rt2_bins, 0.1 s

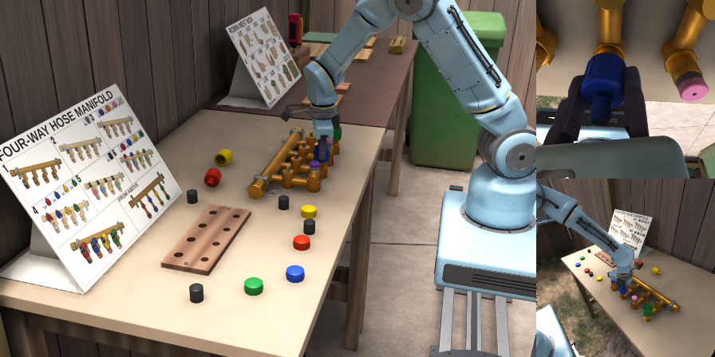R 497 -63 71, 0 0 -100, 30 -95 0, 36. Camera 204 1311 662, 27 -86 -44, -95 -30 0

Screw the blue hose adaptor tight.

0 125 128 128 128 127 90 161
